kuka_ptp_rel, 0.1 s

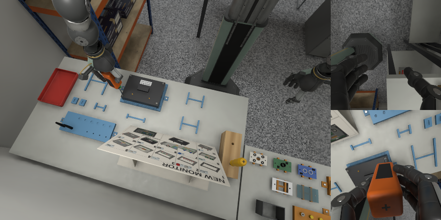R joints 104 66 -128 83 -66 8 -149, 500 -527 221, 0 -1 -100, -24 -97 1, 36, tips 0 -28 144, 23 22 146, 0 26 146, -23 24 146. L joints 84 47 -125 126 -59 -25 -23, 329 225 130, -1 0 -100, 99 -11 -1, 69, tips 0 44 145, 23 -43 147, 0 -43 147, -23 -43 147. Torso joints 926. Base. Camera 782 -214 789, -33 -11 -94, -26 97 -2

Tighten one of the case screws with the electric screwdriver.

R: GRIP(20.9)
L: GRIP(69.2)
